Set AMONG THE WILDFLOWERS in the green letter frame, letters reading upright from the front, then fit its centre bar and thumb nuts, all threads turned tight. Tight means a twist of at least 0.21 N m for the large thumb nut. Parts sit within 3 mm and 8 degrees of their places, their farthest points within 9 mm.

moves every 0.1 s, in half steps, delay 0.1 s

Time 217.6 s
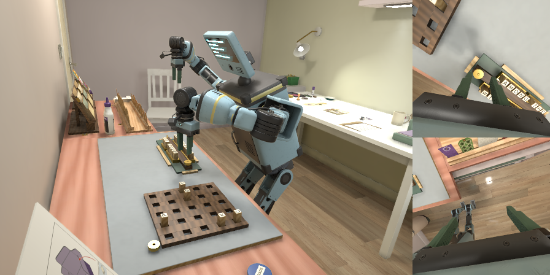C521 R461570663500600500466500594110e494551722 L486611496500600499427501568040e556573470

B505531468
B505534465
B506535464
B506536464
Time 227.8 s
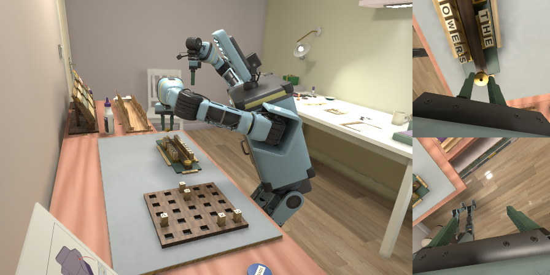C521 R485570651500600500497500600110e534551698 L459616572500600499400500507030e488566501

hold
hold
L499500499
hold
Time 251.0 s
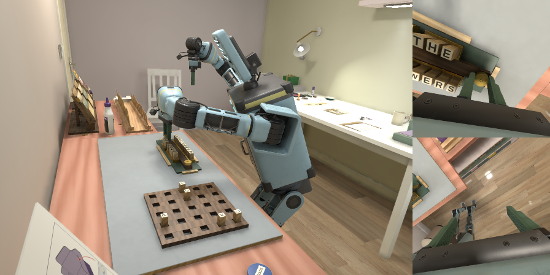C521 R485570651500600500497500600110e535551698 L459624572499600499446500584029e487573501

L500500500501604499500
L500500500500604500500
L500500500500604500500
L500500500500604500500
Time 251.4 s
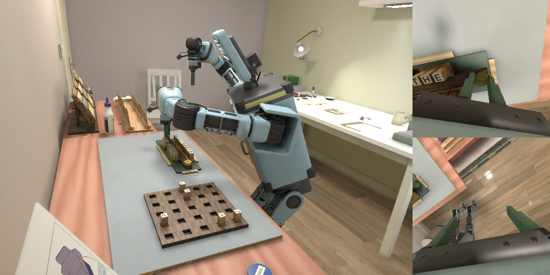C521 R485570651500600500497500600110e535551698 L459624572500600500515500599029e487575501

L499500501500604500500
L499500501500604500500
L501500501500606500500
L501500501500602500500
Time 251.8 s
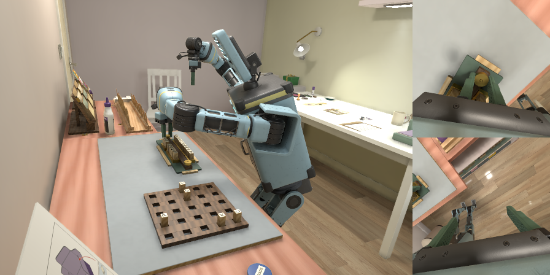C521 R485570651500600500497500600110e534551698 L459624572499600499580501560028e486577501

L500500500500466500500
hold
hold
hold
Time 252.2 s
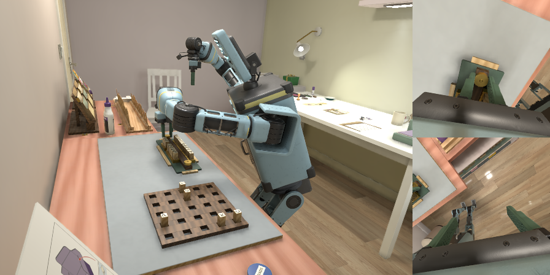C521 R485570651500600500497500600110e535551698 L459624572499600499589501546028e486577501

hold
L500500500500504500500
L500500500500510500500
L500500500500512500500
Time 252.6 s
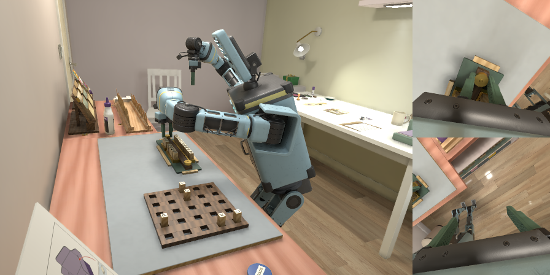C521 R485570651500600500497500600110e534551698 L459624572499600499583501556028e486577501

hold
hold
L500500500500504500512
hold
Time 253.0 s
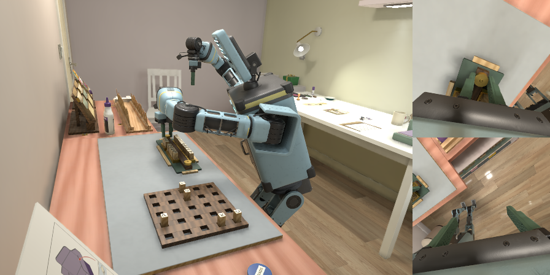C521 R485570651500600500497500600110e535551698 L459624572499600499585501553028e486577501

hold
hold
L501496499
L501480499
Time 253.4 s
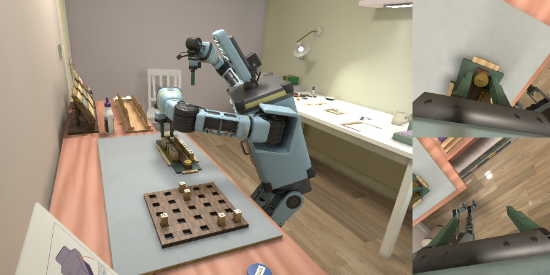C521 R485570651500600500497500600110e535551698 L459624572499600499585501552040e486577501

L500458497
L503434492
L506420477
L516432448
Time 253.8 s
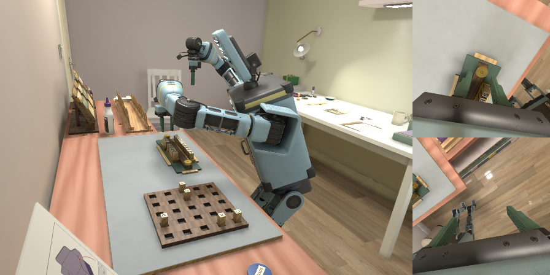C521 R485570651500600500497500600110e535551698 L459614570499600499585501552040e487573501

L523452421e518464419
L525470404e527462402
L528480398500500497540
L530486400500500497540
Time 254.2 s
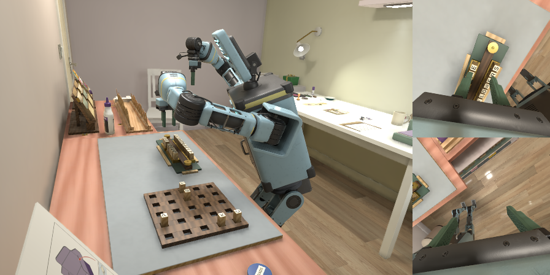C521 R485570651500600500497500600110e535551698 L464604552499600500585501552040e491565485

L528486401500500500540
L530488400500502500540
L528488398500502497540e551494412
Re500500500 L527488400500500497540e561484417
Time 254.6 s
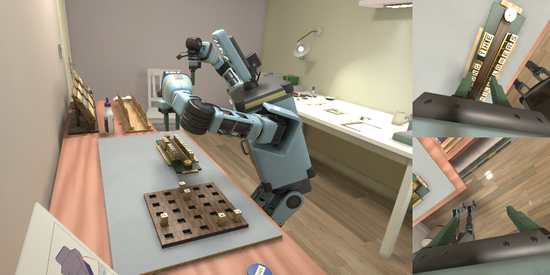C521 R485570651500600500497500600110e535551698 L471601530499600500586501551041e498565464

L528486401500500500540e565490421
L528488401500500500540
L528486401500500500533
L527488402
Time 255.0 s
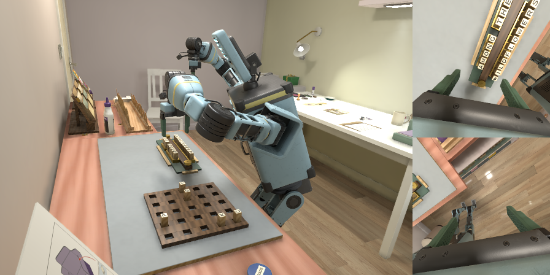C521 R485570651500600500497500600110e534551698 L476599511499600500586501551091e512564447

L525490409
L520492429
L513494453
L506496477
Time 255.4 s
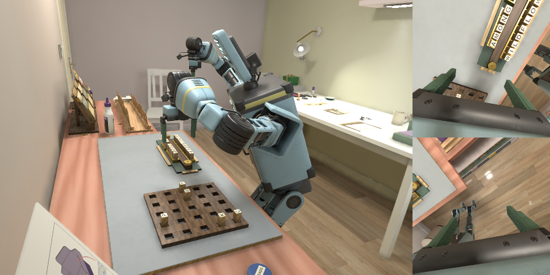C521 R486570651500600500497500600110e534551698 L482596491499600500586500551110e525568435

hold
hold
hold
hold
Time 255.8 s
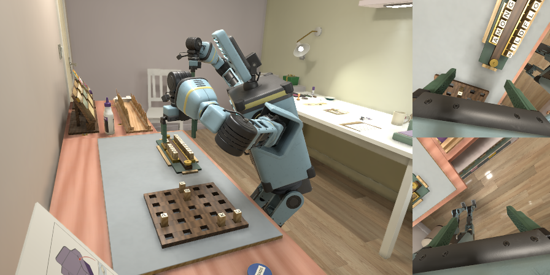C521 R485570651500600500497500600110e534551698 L482596489500600500586500551110e527569433

hold
hold
hold
hold
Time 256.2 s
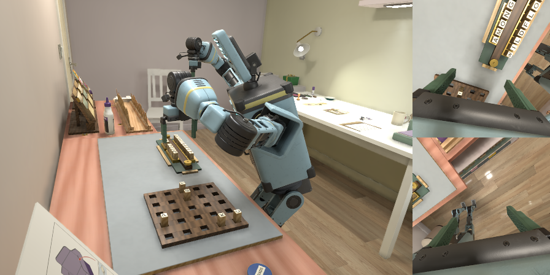C521 R485570651500600500497500600110e534551698 L482596489500600500586500551110e527569434

hold
hold
hold
hold
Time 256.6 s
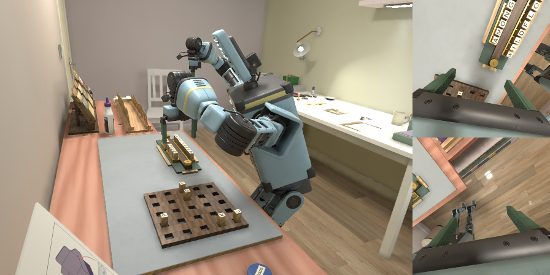C521 R485570651500600500497500600110e534551698 L482596489500600500586500551110e527569434

done
